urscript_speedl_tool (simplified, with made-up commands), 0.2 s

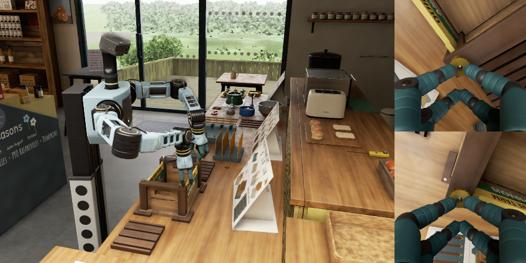R -44 721 1308, 8 100 1, -10 0 99, 7, tips 17 -12 128, 19 11 128, -19 4 130, -19 -6 130. L 17 721 1571, 7 100 5, -65 1 76, 9, tips 19 12 128, 19 -13 129, -19 -5 130, -19 5 130. Base. Camera 1676, 0 35 94, 100 0 0

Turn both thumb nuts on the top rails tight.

right: speedl(in_tool([0.001, -0.011, -0.001, 0.03, 0.00, 0.54]), a=5)
right: rq_move(255)
right: set_thumb([0.002, 0.007, -0.004])
right: set_index([0.000, 0.000, 0.000])
right: set_middle([0.000, 0.000, 0.000])
right: set_ring([0.000, 0.000, 0.000])
left: speedl(in_tool([-0.001, -0.002, 0.000, 0.00, 0.00, 0.04]), a=5)
left: rq_move(255)
left: set_thumb([0.000, 0.000, 0.000])
left: set_index([0.000, 0.000, 0.000])
left: set_middle([0.000, 0.000, 0.000])
left: set_ring([0.000, 0.000, 0.000])
set_base([0.000, 0.000, 0.00])
